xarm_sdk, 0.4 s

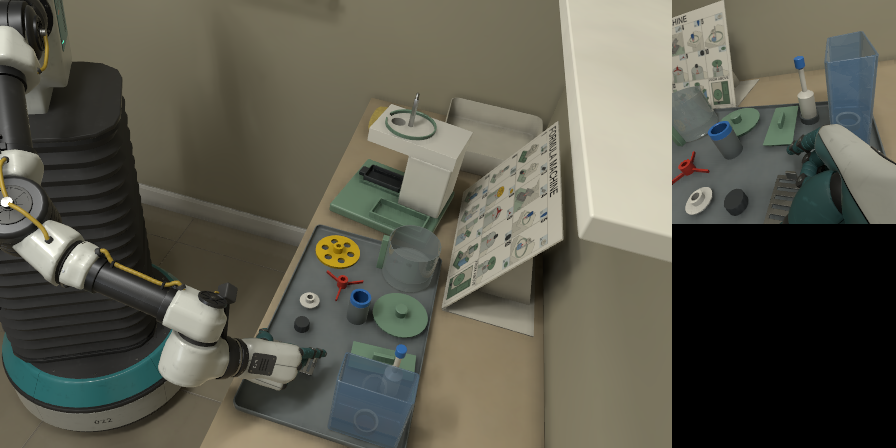R 448 -600 819, 43 64 -64, 83 -56 0, 67, tips 15 -9 124, 15 103 125, 7 43 74, -10 40 66, -22 39 59. Base. Camera 294 -1155 1633, 25 70 -67, 96 -25 11
arm.set_servo_cartesian([447.7, -600.2, 819.3, 179.9, -50.0, 56.2])
arm.set_gripper_position(592)
arm.move_thumb(15.1, -8.9, 123.8)
arm.move_index(15.2, 102.6, 124.8)
arm.move_middle(6.6, 43.4, 73.8)
arm.move_ring(-10.1, 40.2, 65.9)
arm.move_little(-21.6, 39.5, 59.3)
base.move(0.0, 0.0, 0.0)

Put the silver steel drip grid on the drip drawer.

arm.set_servo_cartesian([449.3, -599.7, 790.5, 179.9, -50.0, 56.2])
arm.set_gripper_position(593)
arm.move_thumb(15.1, -9.0, 123.7)
arm.move_index(15.2, 102.6, 124.9)
arm.move_middle(6.6, 43.9, 73.4)
arm.move_ring(-10.2, 39.9, 65.8)
arm.move_little(-21.4, 39.5, 59.4)
base.move(0.0, -0.1, 0.0)
